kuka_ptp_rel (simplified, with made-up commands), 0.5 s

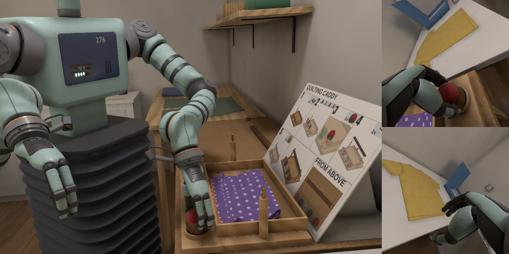R joints 2 22 8 140 42 -109 57, 400 -335 195, 25 -7 -97, 93 -26 26, 45, tips 13 10 105, 18 68 105, 3 68 105. L joints 55 13 -66 81 46 -75 72, 468 -91 52, -3 -1 -100, -88 48 2, 41, tips 12 -10 105, 17 -64 105, 4 -64 105. Torso joints 310. Base. Camera 793 -541 424, -56 78 -29, 82 57 -7

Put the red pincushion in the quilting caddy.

L: PTP_REL {A1 -0.67, A2 -0.44, A3 -0.55, A4 -1.42, A5 -1.31, A6 1.76, A7 -0.58}
L: GRIP(26.5)
